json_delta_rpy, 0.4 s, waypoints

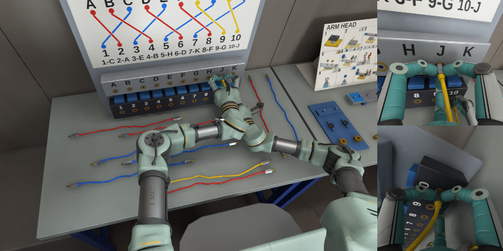R 699 -182 918, 99 12 -6, -8 10 -99, 9, tips 0 -15 131, 9 5 131, -11 6 132. L 696 -132 1045, 99 -15 -6, -9 -81 58, 9, tips 0 13 131, 11 -6 131, -11 -6 131. Base. Camera 74 168 1698, 55 -16 -82, -23 -97 3

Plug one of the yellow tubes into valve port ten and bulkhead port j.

{"right": {"position": {"x": 0.4, "y": 0.2, "z": 0.1}, "rotation": {"roll": 0.0, "pitch": 0.2, "yaw": 0.0}, "grip": 0.00, "thumb": {"thumb_x": 0.0, "thumb_y": 8.9, "thumb_z": -6.3}, "index": {"index_x": -8.0, "index_y": -5.0, "index_z": -5.0}, "middle": {"middle_x": 10.1, "middle_y": -7.0, "middle_z": -8.1}}, "left": {"position": {"x": -5.6, "y": 0.9, "z": 1.5}, "rotation": {"roll": -0.1, "pitch": 0.1, "yaw": 0.0}, "grip": 0.00, "thumb": {"thumb_x": 0.0, "thumb_y": -6.9, "thumb_z": -4.4}, "index": {"index_x": -10.5, "index_y": 6.4, "index_z": -7.5}, "middle": {"middle_x": 11.0, "middle_y": 6.0, "middle_z": -7.3}}, "base": {"forward": 0.4, "left": -0.2, "turn_left": 0.0}}
